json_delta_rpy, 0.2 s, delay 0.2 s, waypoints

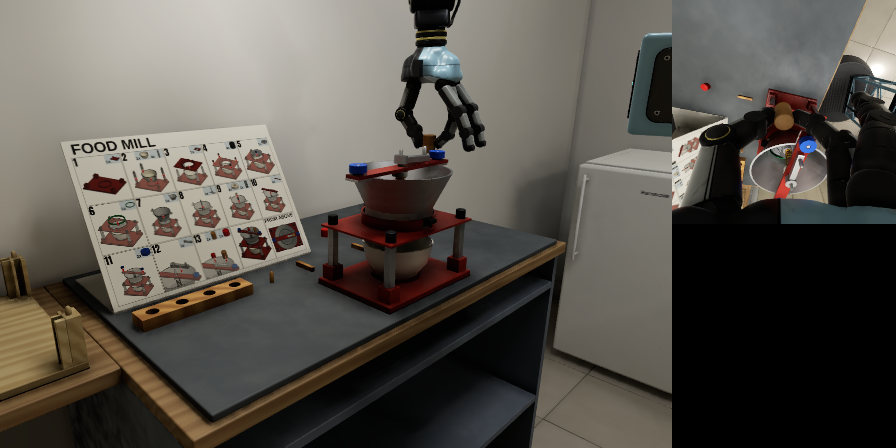R 521 -272 261, -4 -1 -100, -99 10 4, 19, tips 0 -23 175, 30 95 176, 0 20 177, -30 94 176. Base. Camera 175 722 393, 47 -83 -29, -87 -50 0

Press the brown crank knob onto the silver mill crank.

{"arm": {"position": {"x": -22.2, "y": 79.4, "z": 50.0}, "rotation": {"roll": 0.2, "pitch": 0.6, "yaw": 0.2}, "grip": 0.03, "thumb": {"thumb_x": 0.0, "thumb_y": 18.9, "thumb_z": -7.4}, "index": {"index_x": 0.0, "index_y": 0.8, "index_z": -0.1}, "middle": {"middle_x": 0.0, "middle_y": -29.1, "middle_z": -13.3}, "ring": {"ring_x": 0.0, "ring_y": -0.2, "ring_z": 0.1}}}
